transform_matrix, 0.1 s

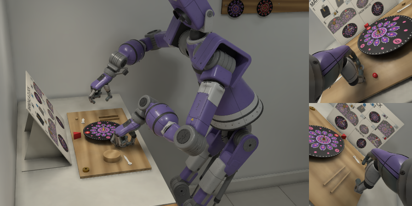R 449 -277 87, 0 0 -100, 97 26 0, 34, tips 15 13 111, 15 81 112, 6 44 74, -10 40 66. L 402 43 8, 0 0 -100, -100 0 0, 8, tips 17 -30 107, 18 -62 108, 6 -44 65, -10 -41 57. Base. Camera 727 1611 921, -26 -88 -40, -96 27 3
right matrix: -0.258 0.966 -0.002 0.449 0.966 0.258 -0.003 -0.277 -0.002 -0.002 -1.000 0.087; gripper: 0.034; thumb: 0.015 0.013 0.111; index: 0.015 0.081 0.112; middle: 0.006 0.044 0.074; ring: -0.010 0.040 0.066
left matrix: 0.000 -1.000 -0.002 0.402 -1.000 0.000 0.000 0.043 0.000 0.002 -1.000 0.008; gripper: 0.008; thumb: 0.017 -0.030 0.107; index: 0.018 -0.062 0.108; middle: 0.006 -0.044 0.065; ring: -0.010 -0.041 0.057
base: 0.000 0.000 0.000

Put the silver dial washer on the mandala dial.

right gripper: 0.035; index: 0.015 0.080 0.112
left matrix: 0.001 -1.000 -0.002 0.402 -1.000 -0.001 0.000 0.043 0.000 0.002 -1.000 0.010; gripper: 0.000; thumb: 0.017 -0.034 0.105; index: 0.019 -0.056 0.106; middle: 0.006 -0.045 0.063; ring: -0.010 -0.042 0.056
